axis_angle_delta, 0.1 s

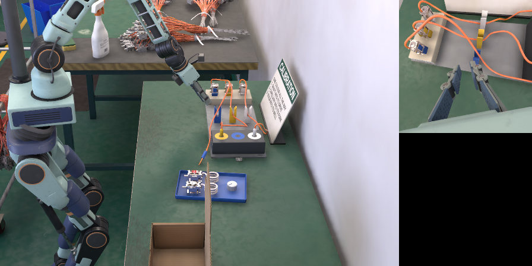R 595 18 907, 54 10 -84, 22 -98 2, 24. Base. Camera 90 -1841 1887, 22 83 -51, 97 -24 2

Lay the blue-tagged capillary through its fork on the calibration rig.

position: -0.6 -3.5 -0.5; rotation: 0.10 -0.21 0.97 9.8
base: 0.0 0.0 0.0
